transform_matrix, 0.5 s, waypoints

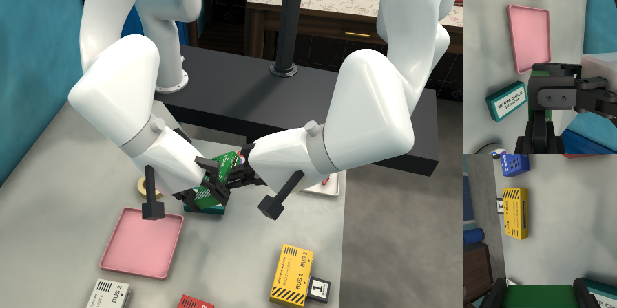R 573 -16 139, -1 64 -77, 2 -77 -64, 59. L 532 42 171, 3 -78 -63, 0 -63 78, 9. Camera 961 149 719, -64 -19 -75, -29 96 0
right matrix: 1.000 0.023 -0.010 0.573 0.024 -0.771 0.636 -0.016 0.007 -0.636 -0.772 0.139; gripper: 0.059
left matrix: 1.000 0.005 0.027 0.532 0.024 -0.630 -0.776 0.042 0.013 0.776 -0.630 0.171; gripper: 0.009

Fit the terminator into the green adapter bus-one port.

right matrix: 1.000 0.028 -0.012 0.573 0.029 -0.773 0.634 -0.019 0.008 -0.634 -0.773 0.137; gripper: 0.050
left matrix: 1.000 0.004 0.025 0.533 0.022 -0.630 -0.776 0.044 0.013 0.777 -0.630 0.173; gripper: 0.022
